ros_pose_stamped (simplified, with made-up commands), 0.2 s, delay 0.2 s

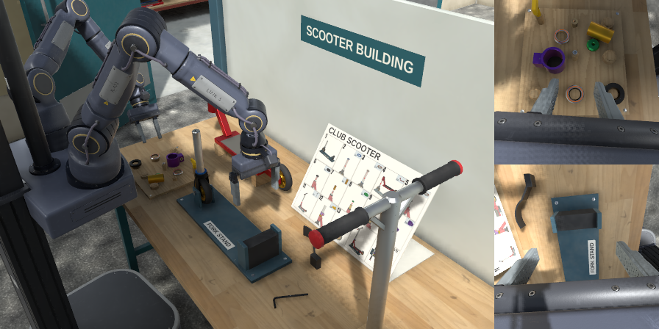R 313 -544 964, 0 0 -100, -99 17 0, 110. L 407 130 829, -15 -57 -81, -97 25 0, 50. Base. Camera -388 -1318 1723, 55 63 -54, 73 -68 -5
right_pose: {position: {x: 0.3126, y: -0.5439, z: 0.9636}, orientation: {x: 0.645, y: -0.764, z: -0.001, w: 0.002}}
right_gripper: {position: 0.1100}
left_pose: {position: {x: 0.4074, y: 0.1300, z: 0.8292}, orientation: {x: 0.585, y: -0.751, z: 0.189, w: 0.244}}
left_gripper: {position: 0.0499}
base: {forward: 0.0000, left: 0.0000, turn_left: 0.000}

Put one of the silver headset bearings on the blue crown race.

right_pose: {position: {x: 0.3128, y: -0.5438, z: 0.9635}, orientation: {x: 0.645, y: -0.765, z: -0.001, w: 0.002}}
left_pose: {position: {x: 0.4059, y: 0.1292, z: 0.7907}, orientation: {x: 0.580, y: -0.752, z: 0.190, w: 0.247}}
base: {forward: 0.0001, left: 0.0001, turn_left: 0.000}
